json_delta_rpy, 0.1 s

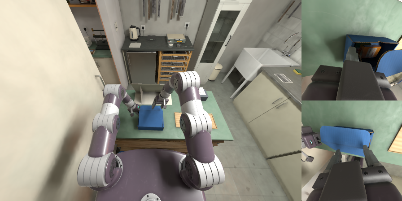R 513 -54 1079, -2 28 -96, 20 -94 -28, 70. L 523 113 953, 0 -33 -94, -4 -94 33, 0. Base. Head 0 52. Camera 20 1 1794, 62 0 -79, 0 -100 0

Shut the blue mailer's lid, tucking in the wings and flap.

{"right": {"position": {"x": -0.1, "y": 4.3, "z": -0.9}, "rotation": {"roll": -1.4, "pitch": -1.0, "yaw": 7.0}}}
